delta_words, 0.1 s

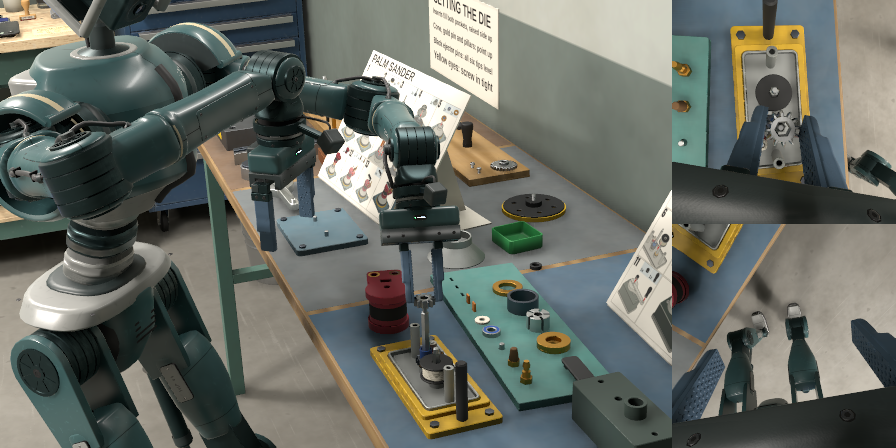R -100 569 1356, 0 100 0, -39 0 -92, 110. L 82 692 1368, 1 88 -47, -100 0 -2, 29. Base. Camera 832, -2 39 92, 100 6 0

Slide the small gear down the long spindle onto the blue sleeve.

R right 0 L down 8 close 29
